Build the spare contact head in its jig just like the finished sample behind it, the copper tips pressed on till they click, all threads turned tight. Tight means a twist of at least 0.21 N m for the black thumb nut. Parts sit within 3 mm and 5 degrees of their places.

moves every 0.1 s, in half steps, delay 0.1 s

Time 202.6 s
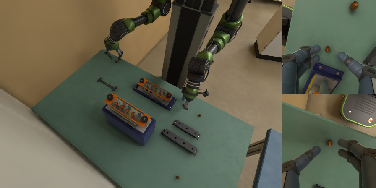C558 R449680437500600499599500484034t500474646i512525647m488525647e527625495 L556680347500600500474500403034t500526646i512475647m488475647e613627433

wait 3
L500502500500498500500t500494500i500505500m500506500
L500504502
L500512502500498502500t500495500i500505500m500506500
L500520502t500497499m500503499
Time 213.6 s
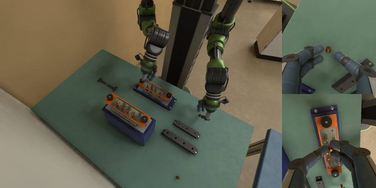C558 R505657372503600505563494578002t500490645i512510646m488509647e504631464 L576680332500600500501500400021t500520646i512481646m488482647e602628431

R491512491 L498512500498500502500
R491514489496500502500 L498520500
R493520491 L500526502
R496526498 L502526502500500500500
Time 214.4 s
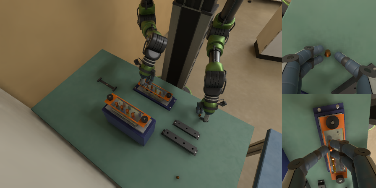C558 R503664370503600503562496578002t500490645i512510646m488509647e504631465 L576686331500600500501500400021t500520646i512481646m488482647e602628431

hold
hold
hold
Rt500502499i500499499m500498499 L500500502t500495500i500505500m500505500
R500500502t500499500i500499500m500499500
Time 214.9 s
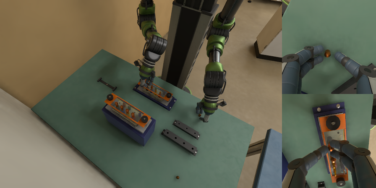C558 R503666370503600503563496578002t500490645i512510646m488509647e504631465 L576686331500600500501500400021t500519646i512481646m488482647e602628431

R500502502t500498500i500502500m500502500 Lt500495500i500505500m500505500
Rt500497500i500503500m500503500 L500500502t500495500i500505500m500505500
Rt500496500i500504500m500504500 Lt500495500i500505500m500505500
Rt500492500i500509500m500509500 Lt500495500i500505500m500505500
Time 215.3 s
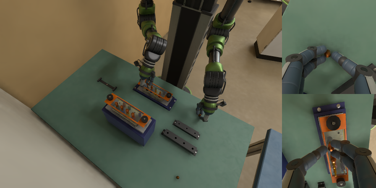C558 R503666370503600503563496578007t500488646i512512646m488511647e504631465 L576686331500600500501500400008t500513646i512487647m488488647e602628431

Rt500489500i500514500m500514500 Lt500494500i500505500m500505500
R502496504i500509500m500510500 Lt500500499i500500499m500506500
R499478512500498500500i500504500m500505500 Lt500497499i500502499m500502499
R493458523500496500500 Lt500494497i500504498m500504498
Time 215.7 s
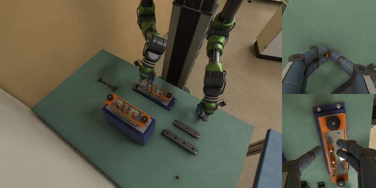C558 R503665370503600503562496578029t500477646i512524646m488523647e504631465 L576686331500600500501500400004t500511646i512489647m488492647e602628431

R480446550498494502500
R467446579498490502500 L500494504t500495498m500503498
R458458604496488504500 L497474506500502500500
R455474612496488504500 L489450509500504500500
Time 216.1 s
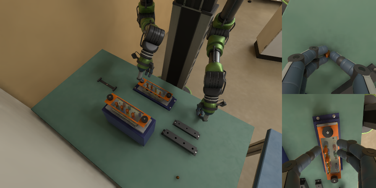C558 R500658379502600502559497581030t500476646i512523646m488523647e504631471 L576686331500600500501500400002t500510645i512490647m488492647e602628431

R463498594498490502500 L465430522500510500500
R472516567498492502500 L437424537502516500500
R485520539 L414428548504524498500
L399438555504526498500i500505498
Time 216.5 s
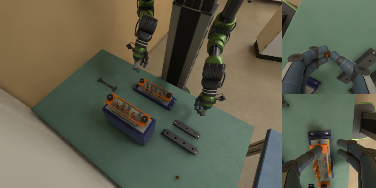C558 R494657393501600500555500584030t500476646i512523646m488523647e503630488 L569675335500600500495500400002t500510645i512490647m488491646e604628432

L390446560504528500500t500495498m500504499
L388450564504530500500t500494498
L386452565504530500500
L386454565506530501500
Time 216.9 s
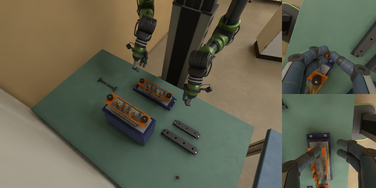C558 R493659394500600500554500584030t500476646i512523646m488523647e504629491 L552666345501600502479502402002t500509645i512490646m488491647e609629427

L386456565504530500500m500504498
L386458565504528500500
L386462565504528500500
L388468564506528501500
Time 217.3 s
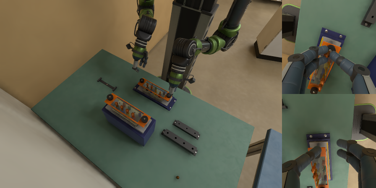C558 R493659394500600500554500584030t500476646i512523646m488523647e504629491 L533659356502600503463503407002t500509645i512490646m488491646e606630418

L405486554504524500500
L429502540504520500500
L459510525
hold
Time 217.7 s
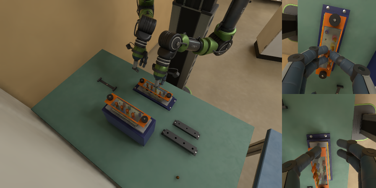C558 R493659394500600500554500584030t500476646i512523646m488523647e504629491 L518657364503600504451505413002t500509645i512490646m488491646e598631411

hold
hold
hold
L496504496498500502500
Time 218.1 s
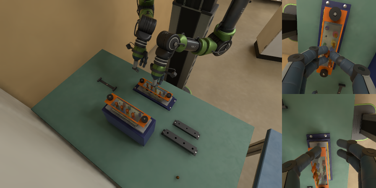C558 R493659394500600500554500584030t500476646i512523646m488523647e504629491 L517658365503600505450506414002t500509645i512490646m488491646e597631410

L495508491496500502500
L493512487494500501500
L494514485494500501500
L495520489
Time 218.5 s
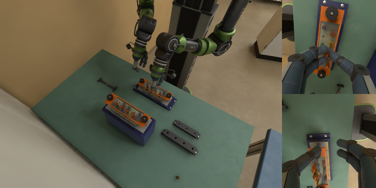C558 R493659394500600500554500584030t500476646i512523646m488523647e504629491 L515659363502600502449503414002t500509645i512490646m488491646e597631410

L498526496
L500532500
L502532502
L500522502
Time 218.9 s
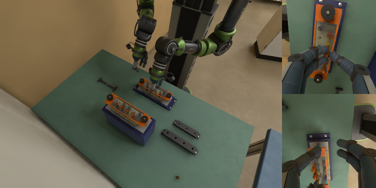C558 R493659394500600500554500584030t500476646i512523646m488523647e504629491 L515664362502600502449502414002t500509645i512490646m488491646e598631411

hold
hold
L502500500
hold
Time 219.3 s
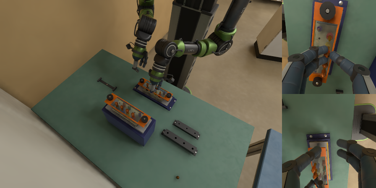C558 R493659394500600500554500584030t500476646i512523646m488523647e504629491 L515666362502600502449502414002t500509645i512490646m488491646e599631411

hold
Lt500496498i500504499m500503499
L502500502t500499500i500501500m500501500
Lt500501500i500499500m500499500
L500502502t500502500i500498500m500498500
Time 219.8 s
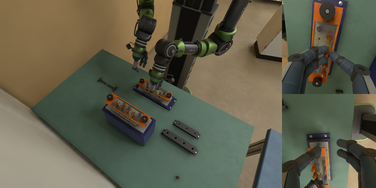C558 R493659394500600500554500584030t500476646i512523646m488523647e504629491 L515666362502600502449502414002t500510646i512489647m488491647e599631411

Lt500503500i500497500m500497500
Lt500504500i500496500m500495500
Lt500508500i500491500m500491500
L502494500i500491500m500491500
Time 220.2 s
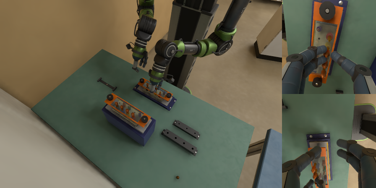C558 R493659394500600500554500584030t500476646i512523646m488523647e504629491 L515666362502600502449502414010t500514646i512486647m488487647e599631411

L504474498i500497500m500495500
L505454489500498500500m500499500
L515450459500494500500
L525462424500488500500
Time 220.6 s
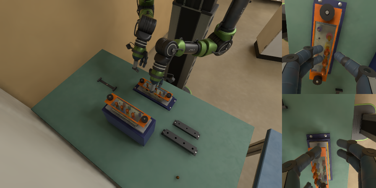C558 R493659394500600500554500584030t500476646i512523646m488523647e504629491 L515663361502600502450502414022t500519646i512480647m488481647e598631411

L532482393500486500500
L537502375498484500500
L537514367498482502500
L538522365498482502500
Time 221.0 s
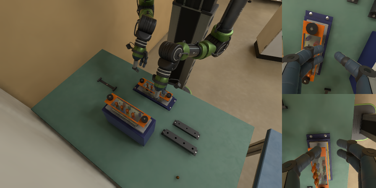C558 R493659394500600500554500584030t500476646i512523646m488523647e504629491 L519659346501600502456503410021t500519646i512481647m488481647e593631408

L538524365498482500500
L536524365498482500500
L532524363496482500500
L530524363496482502500
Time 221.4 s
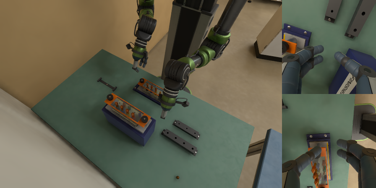C558 R493659394500600500554500584030t500476646i512523646m488523647e504629491 L525663324501600502465502406021t500519646i512481647m488481647e587631400

L530524363496484502500
L530524363498484500500
L528524362498484500500
L524524362498484500500
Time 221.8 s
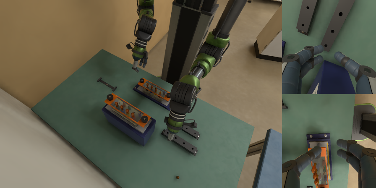C558 R493659394500600500554500584030t500476646i512523646m488523647e504629491 L529667301500600502475502403021t500519646i512481647m488481647e581628387

L524524364496484500500
L522524364496484502500
L522528366496484502500
L519534371496484502500
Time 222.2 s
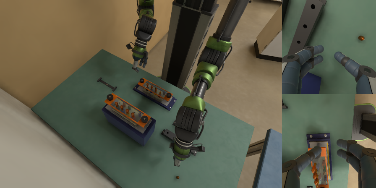C558 R493659394500600500554500584030t500476646i512523646m488523647e504629491 L533672277500600501484501401021t500519646i512481647m488481647e575621371

L514540397498488500500
L508540426498492500500
L505530460
hold
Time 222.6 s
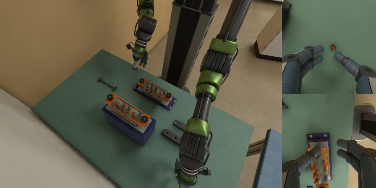C558 R493659394500600500554500584030t500476646i512523646m488523647e504629492 L536678259500600501491501400021t500519646i512481647m488481647e571610354

hold
L498498500
hold
hold
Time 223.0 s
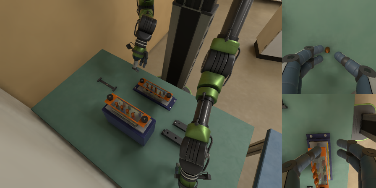C558 R493659394500600500554500584030t500476646i512523646m488523647e504629492 L536680256500600500492500400021t500519646i512481647m488481647e571608352

hold
L497500506500498500500
L497504508
L497512508
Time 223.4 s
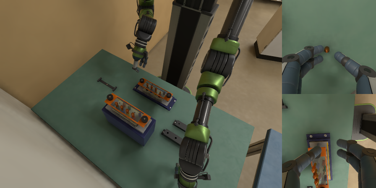C558 R493659394500600500554500584030t500476646i512523646m488523647e504629492 L536680256500600500492500400021t500519646i512481647m488481647e571608352

L498520504
L500524502
L500524502
L502518502
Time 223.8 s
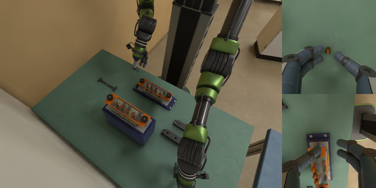C558 R493659394500600500554500584030t500476646i512523646m488523647e504629492 L535683257500600500493500400021t500519646i512481647m488481647e570607351

hold
hold
hold
hold
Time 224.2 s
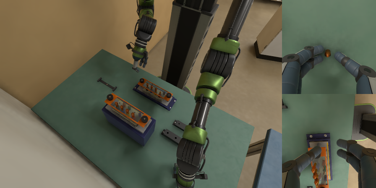C558 R493659394500600500554500584030t500476646i512523646m488523647e504629492 L535686257500600500493500400021t500519646i512481647m488481647e570606351

L500500502498500500500t500494500i500505500m500505500
hold
Lt500494500i500506500m500505500
Lt500494500i500506500m500505500
Lt500494500i500506500m500505500
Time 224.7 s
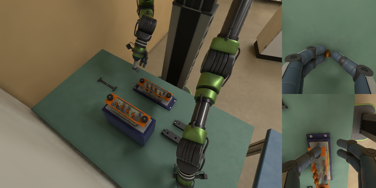C558 R493659394500600500554500584030t500476646i512523646m488523647e504629492 L535686256500600500493500400011t500514646i512486647m488486647e570607351

Lt500494500i500506500m500505500
Lt500500499i500501500m500506500
Lt500497498i500503498m500502499
Lt500494497i500505497m500503498
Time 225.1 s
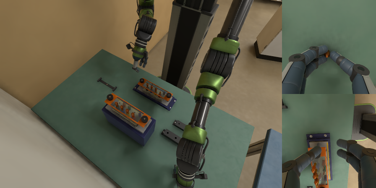C558 R493659394500600500554500584030t500476646i512523646m488523647e504629492 L535686256500600500493500400004t500510646i512489648m488490647e570607351

Li500505498m500501498
Li500504499m500502499
L502494504
L501474508500502500500
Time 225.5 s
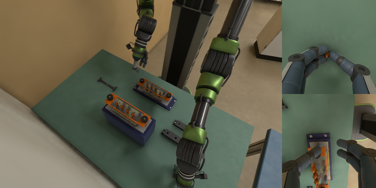C558 R493659394500600500554500584030t500476646i512523646m488523647e504629492 L535686256500600500493500400002t500509645i512490647m488490646e570607351

L498450516
L495434546500506500500t500496499i500506498m500504499
L491430579502510500500
L487438611502514500500
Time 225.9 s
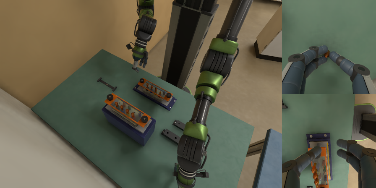C558 R493659394500600500554500584030t500476646i512523646m488523647e504629492 L535680259500600499491499400002t500509645i512490647m488490647e571610355

L483448627502516500500t500494498
L482458637504518500500
L482466639504518498500
L482470639504518498500
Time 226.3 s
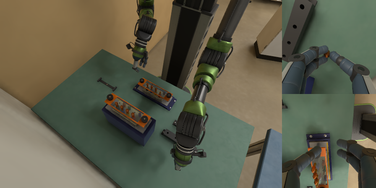C558 R493659394500600500554500584030t500476646i512523646m488523647e504629492 L533671278500600500483500401002t500509646i512490647m488491647e576621372

L482470639504516498500
L482470639504516498500
L482470639504516498500
L482470639504518498500
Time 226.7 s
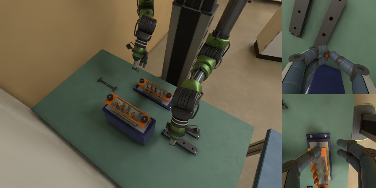C558 R493659394500600500554500584030t500476646i512523646m488523647e504629491 L530666300500600501474501404002t500509646i512490647m488491647e581628387

L484470637504518498500
L484470637504518500500
L482470637504516500500
L482472639504516498500
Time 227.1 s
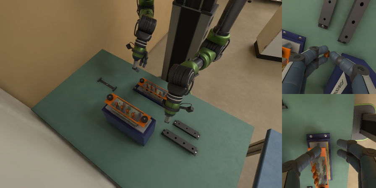C558 R493659394500600500554500584030t500476646i512523646m488523647e504629491 L527661322501600502464503407002t500509646i512490647m488491647e587631400

L482472639504516498500
L482478637504518498500
L483484633504516498500
L487500609504514498500
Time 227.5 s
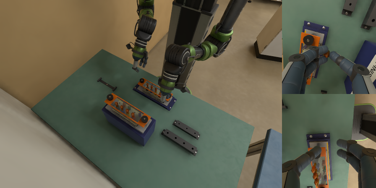C558 R493659394500600500554500584030t500476646i512523646m488523647e504629491 L524656345502600503456504410002t500509646i512490647m488491647e594631409

L490514583502510500500
L496518550502506500500
hold
hold
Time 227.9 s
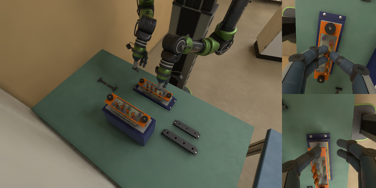C558 R493659394500600500554500584030t500476646i512523646m488523647e504629491 L522657360503600504450505414002t500509646i512490647m488491647e600631412

hold
hold
L496502496498500502500
L493508491496500502500
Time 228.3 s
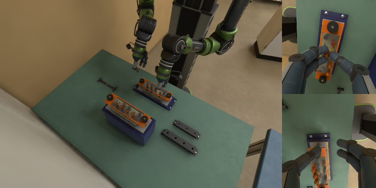C558 R493659394500600500554500584030t500476646i512523646m488523647e504629491 L522658361503600505450505414002t500509646i512490647m488491647e601631412

L492512485494500503500
L492514485492500503500
L495520489
L498524496
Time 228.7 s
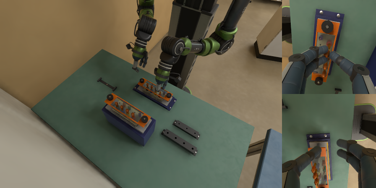C558 R493659394500600500554500584030t500476646i512523646m488523647e504629491 L520661358501600501450501414002t500509646i512490647m488491647e601631412

L500530500
L502530502
L502522502
hold
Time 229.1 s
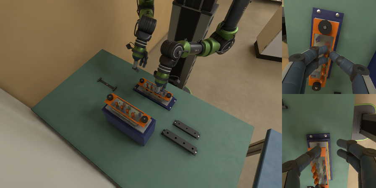C558 R493659394500600500554500584030t500476646i512523646m488523647e504629491 L520665358501600500450501414002t500509646i512490647m488491647e602631413

hold
hold
hold
R495478506500504500500 Lt500497499i500503499m500502499
R487456511500508500500 L502500500t500501500i500501500m500501500
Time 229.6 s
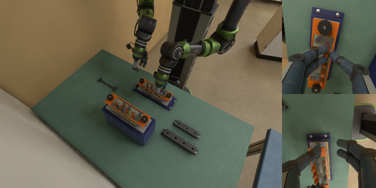C558 R493659394500600500554500584030t500476646i512523646m488523647e504629491 L520666358501600500450501414002t500509646i512490647m488491647e602631413

R467436524500516500500 Lt500502500i500498500m500498500
R450432534500522500500 L502502502t500503500i500497500m500497500
R448452536500522502500 Lt500503500i500496500m500495500
R456476531500518502500 L500500502t500508500i500492500m500491500
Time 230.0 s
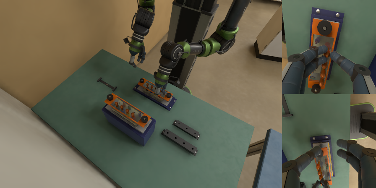C558 R489650397501600500560500580030t500476646i512523646m488523647e505629490 L521666358501600500450501414005t500511646i512488647m488489647e602631413

R473494521
L500496500i500496499m500496500
R497500506502502500500 L502480500i500499499
L504464502498500502500
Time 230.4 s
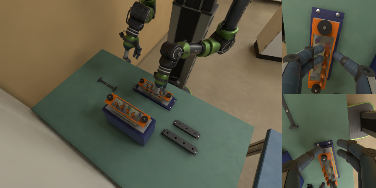C558 R483647401500600500566500575030t500476646i512523646m488523647e507629491 L520666358501600500450501414020t500518646i512481647m488482647e602631413

L509466513489500507500
L515480524481500512500
L520494533474500515500
L520500533474500517500
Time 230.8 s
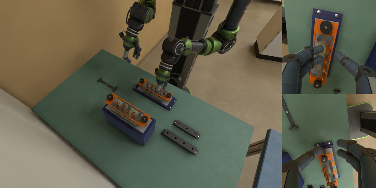C558 R483648401500600500567500575030t500476646i512523646m488523647e507629491 L521662359498600495450495414021t500519646i512482646m488482647e605631414

L515508524480502514500
L509518513
L502526504
L500528502
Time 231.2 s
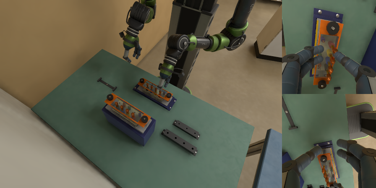C558 R483647402500600500567500575030t500476646i512523646m488523647e507629491 L524663363490598483450480416021t500519646i512482646m488482647e617628418

L500524502
hold
hold
hold
